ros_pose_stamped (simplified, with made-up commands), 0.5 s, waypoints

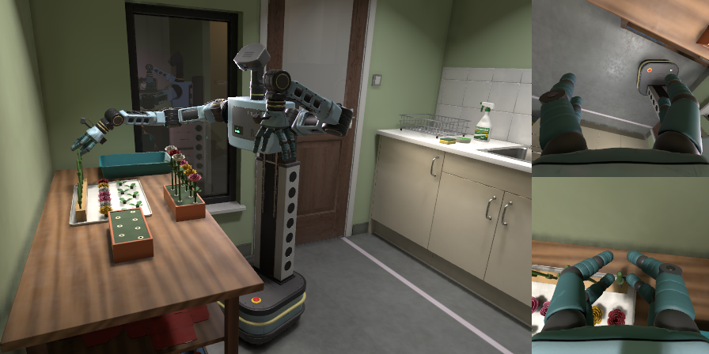R 685 -500 190, 75 -17 -64, -23 -97 0, 17, tips 19 -17 131, 19 16 131, -19 16 131, -19 -16 131. L 406 449 320, 0 0 -100, 0 -100 0, 112, tips 19 66 131, 19 -66 131, -19 -66 131, -19 66 131. Base. Camera 1233 1220 578, -69 -67 -29, -70 71 3
right_pose: {position: {x: 0.6853, y: -0.5003, z: 0.1902}, orientation: {x: 0.901, y: -0.103, z: 0.419, w: 0.048}}
right_gripper: {position: 0.0166}
right_thumb: {thumb_x: 0.0186, thumb_y: -0.0166, thumb_z: 0.1309}
right_index: {index_x: 0.0186, index_y: 0.0162, index_z: 0.1307}
right_middle: {middle_x: -0.0186, middle_y: 0.0162, middle_z: 0.1308}
right_ring: {ring_x: -0.0186, ring_y: -0.0164, ring_z: 0.1307}
left_pose: {position: {x: 0.4060, y: 0.4493, z: 0.3198}, orientation: {x: -1.000, y: 0.000, z: 0.001, w: 0.000}}
left_gripper: {position: 0.1117}
left_thumb: {thumb_x: 0.0186, thumb_y: 0.0661, thumb_z: 0.1310}
left_index: {index_x: 0.0186, index_y: -0.0661, index_z: 0.1310}
left_middle: {middle_x: -0.0186, middle_y: -0.0661, middle_z: 0.1310}
left_ring: {ring_x: -0.0186, ring_y: 0.0661, ring_z: 0.1310}
base: {forward: 0.0000, left: 0.0000, turn_left: 0.000}

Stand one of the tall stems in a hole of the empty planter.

right_pose: {position: {x: 0.6853, y: -0.5004, z: 0.1861}, orientation: {x: 0.901, y: -0.104, z: 0.419, w: 0.048}}
right_gripper: {position: 0.0019}
right_thumb: {thumb_x: 0.0186, thumb_y: -0.0077, thumb_z: 0.1309}
right_index: {index_x: 0.0186, index_y: 0.0091, index_z: 0.1307}
right_middle: {middle_x: -0.0186, middle_y: 0.0091, middle_z: 0.1307}
right_ring: {ring_x: -0.0186, ring_y: -0.0093, ring_z: 0.1307}
left_pose: {position: {x: 0.4059, y: 0.4495, z: 0.3196}, orientation: {x: -1.000, y: 0.000, z: 0.001, w: 0.000}}
base: {forward: 0.0001, left: 0.0002, turn_left: 0.000}
